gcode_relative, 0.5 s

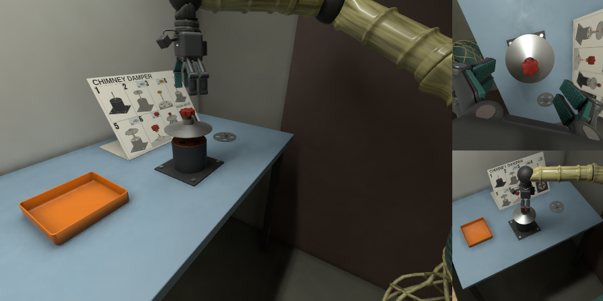R 781 -299 256, -1 0 -100, 63 -77 -1, 112. Camera 570 289 375, 15 -88 -45, -98 -18 3

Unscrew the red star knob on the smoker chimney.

G91 G1 X8.9 Y3.8 Z-45.8 A0.0 B0.0 C-0.5 S55.9
